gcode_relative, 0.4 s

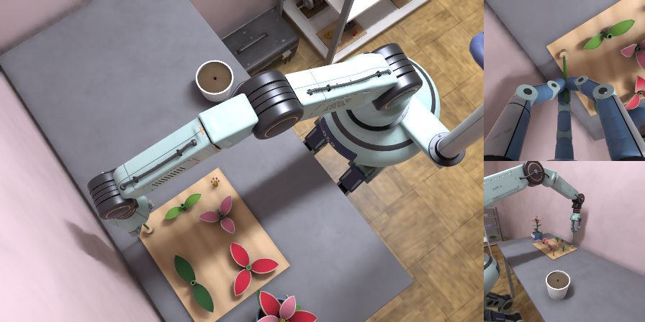R 626 -118 982, 1 0 -100, -48 88 0, 1, tips 0 -6 146, 9 5 147, -8 4 147. Base. Camera 550 203 2160, -17 -23 -96, -79 61 0

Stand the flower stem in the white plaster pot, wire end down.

G91 G1 X0.0 Y0.0 Z9.9 A0.0 B0.0 C0.0 S0.0
M100 (thumb) 0.0 4.4 -2.2
M100 (index) -5.8 -2.3 -3.9
M100 (middle) 5.3 -3.3 -5.0
